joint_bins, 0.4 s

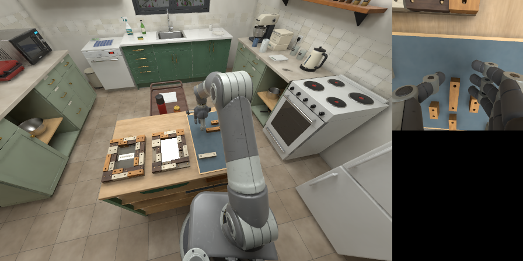R joints -15 44 -1 86 -16 61 -16, 653 152 94, -4 -1 -100, 97 24 -4, 49, tips 0 -37 176, 30 36 178, 0 35 178, -30 35 178. Torso joints 832. Base. Camera 16 160 815, 63 3 -78, 4 -100 0

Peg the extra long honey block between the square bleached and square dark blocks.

154 129 126 129 130 125 104 82 128 128 128 128 128 128 128 128 128 128 128 128 128 128 128 128
